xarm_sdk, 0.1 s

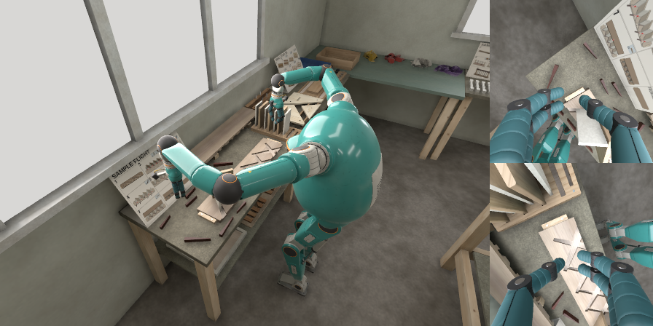R 390 -262 222, -2 2 -100, -94 34 2, 18, tips 0 -18 146, 12 17 146, -12 17 147. L 466 474 252, -1 1 -100, 80 -60 -1, 22, tips 0 20 145, 12 -19 146, -12 -19 146. Base. Camera -166 988 1064, 40 -65 -65, -86 -52 -1
right.set_servo_cartesian([389.6, -262.4, 222.0, 178.8, 0.8, -109.7])
right.set_gripper_position(124)
right.move_thumb(0.0, -18.3, 145.7)
right.move_index(11.5, 17.0, 146.2)
right.move_middle(-11.5, 17.3, 146.7)
left.set_servo_cartesian([465.8, 474.1, 251.7, -179.5, -0.1, 53.5])
left.set_gripper_position(148)
left.move_thumb(0.0, 20.2, 145.3)
left.move_index(11.5, -18.9, 146.2)
left.move_middle(-11.5, -18.9, 146.2)
base.move(0.0, 0.0, 0.0)

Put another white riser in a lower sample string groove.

right.set_servo_cartesian([386.9, -294.6, 221.6, 179.0, 0.6, -108.2])
right.set_gripper_position(127)
right.move_thumb(0.0, -18.5, 145.4)
right.move_index(11.5, 17.4, 146.3)
right.move_middle(-11.5, 17.8, 146.7)
left.set_servo_cartesian([465.8, 474.2, 251.6, -179.4, -0.1, 53.5])
left.set_gripper_position(152)
left.move_thumb(0.0, 20.4, 145.4)
left.move_index(11.5, -19.2, 146.3)
left.move_middle(-11.5, -19.2, 146.3)
